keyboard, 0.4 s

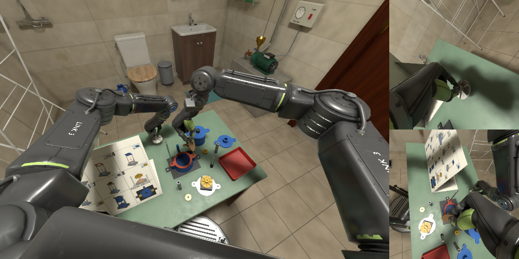R -21 406 287, 27 91 -31, -92 34 21, 0, tips 15 39 124, 16 52 126, 6 45 63, -10 42 56, -22 42 51. L -217 594 455, 2 98 -18, 99 -1 10, 0, tips 15 -36 124, 16 -54 126, 7 -45 63, -10 -43 56, -22 -42 51. Base. Head 11 50. Camera 662, 0 77 64, 100 0 0

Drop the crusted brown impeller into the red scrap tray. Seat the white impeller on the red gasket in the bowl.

R> d79 f27 s35 i4 e7 l11 L> d14 r38 s34 e14
